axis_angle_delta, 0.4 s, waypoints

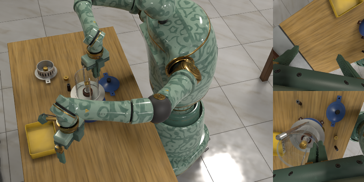R 441 33 209, -1 -1 -100, -93 -38 1, 3. L 607 419 288, -1 -1 -100, -66 -75 2, 110. Base. Camera 637 1118 1361, -22 -62 -75, -96 28 5

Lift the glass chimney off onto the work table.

right position: 0.0 0.1 5.6; rotation: 0.67 -0.43 -0.60 0.1; gripper: 0.0
left position: 0.0 0.0 0.0
base: 0.0 0.0 0.0
